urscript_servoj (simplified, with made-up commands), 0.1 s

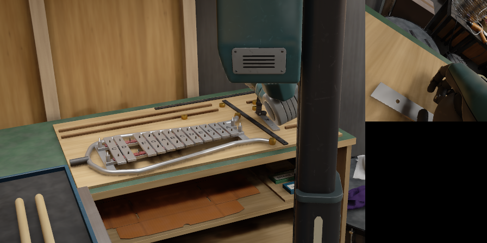R joints -17 13 68 93 -17 -98 88, 15 -611 25, 0 -1 -100, -93 -37 1, 18, tips 17 24 107, 17 70 108, 6 43 74, -10 40 66, -21 39 59. Torso joints 829. Base. Camera -10 1125 692, 18 -91 -37, -98 -17 -5
servoj([-0.2883, 0.2350, 1.1877, 1.6148, -0.3011, -1.7168, 1.5433])
rq_move(208)
set_thumb([0.017, 0.024, 0.107])
set_index([0.017, 0.070, 0.108])
set_middle([0.006, 0.043, 0.074])
set_ring([-0.010, 0.040, 0.066])
set_little([-0.021, 0.039, 0.059])
set_torso([0.829])
set_base([0.000, 0.000, 0.0000])

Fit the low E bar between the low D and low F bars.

servoj([-0.2812, 0.2233, 1.1760, 1.6309, -0.3113, -1.7270, 1.5494])
rq_move(207)
set_ring([-0.010, 0.041, 0.065])
set_base([0.000, 0.000, 0.0001])
